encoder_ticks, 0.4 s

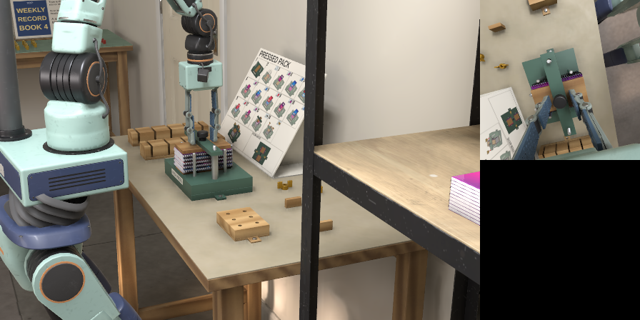R joints -41 18 -25 127 12 37 105, 384 117 131, 1 0 -100, -99 13 -1, 46. Torso joints 361. Camera -421 -1491 662, 47 82 -32, 87 -49 0
1587,2249,1768,3494,2180,2468,3244,46,361

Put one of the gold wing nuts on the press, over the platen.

1614,2197,1761,3434,2133,2575,3138,46,361
